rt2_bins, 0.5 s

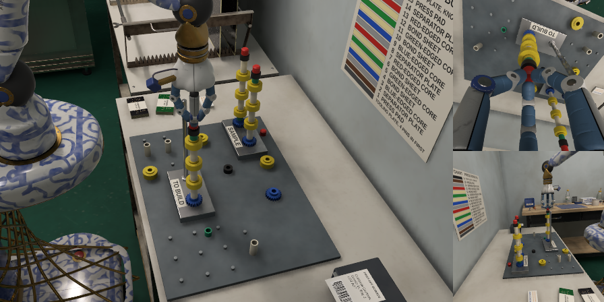R 440 -131 307, 0 0 -100, 12 99 0, 8, tips 0 -11 146, 11 6 146, -10 6 146. Base. Camera 313 -898 913, 19 72 -67, 97 -22 4

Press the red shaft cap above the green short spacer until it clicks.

0 128 128 116 128 128 128 255 128 128 128 128 128 129 128 128 128 128 128 128
